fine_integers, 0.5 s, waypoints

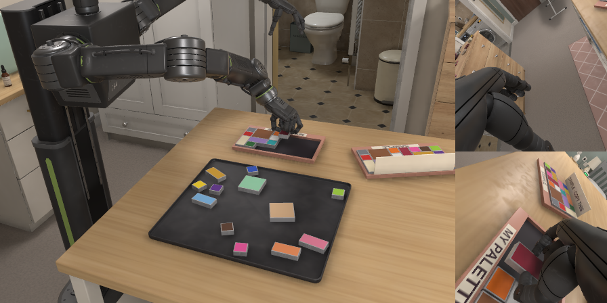R 579 53 881, 0 0 -100, 98 -19 0, 13, tips 14 21 91, 14 57 92, 5 38 53, -8 35 47, -18 35 43. L 539 359 1092, 0 0 -100, -98 -20 0, 81, tips 13 10 103, 18 -89 104, 3 -90 105, -11 -90 102, -24 -88 86. Base. Camera 704 -1089 1496, -22 83 -50, 97 23 -5
57903,5320,88071,24215,19984,39,1338,1437,2117,9054,1423,5673,9164,529,3758,5295,-807,3533,4725,-1822,3490,4288,53900,35914,109150,-24337,19825,62,8060,1265,1034,10330,1774,-8903,10425,334,-8953,10525,-1055,-9011,10210,-2366,-8789,8573,0,0,0

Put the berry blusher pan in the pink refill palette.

57568,5453,86488,24242,19955,41,0,1491,2750,8803,1536,4964,8909,531,3761,5288,-817,3457,4792,-1771,3401,4372,53848,35911,109196,-24337,19823,59,8060,1265,1034,10330,1774,-8903,10426,335,-8953,10525,-1055,-9011,10210,-2366,-8789,8574,-44,3,5
